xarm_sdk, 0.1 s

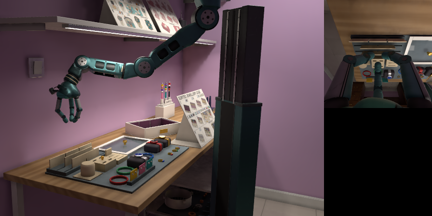R 651 -109 200, -4 4 -100, -97 -24 3, 22, tips 0 -19 152, 17 10 152, -17 10 152. Base. Camera 783 1263 489, -37 -91 -17, -93 37 2
arm.set_servo_cartesian([651.5, -109.3, 200.1, 178.3, 2.9, -75.9])
arm.set_gripper_position(124)
arm.move_thumb(0.0, -19.1, 152.5)
arm.move_index(16.5, 9.5, 152.3)
arm.move_middle(-16.5, 9.5, 152.3)
base.move(0.0, 0.0, 0.0)

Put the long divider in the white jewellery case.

arm.set_servo_cartesian([651.6, -109.4, 178.9, 178.4, 2.9, -75.9])
arm.set_gripper_position(126)
arm.move_index(17.1, 9.3, 152.4)
arm.move_middle(-17.1, 9.3, 152.4)
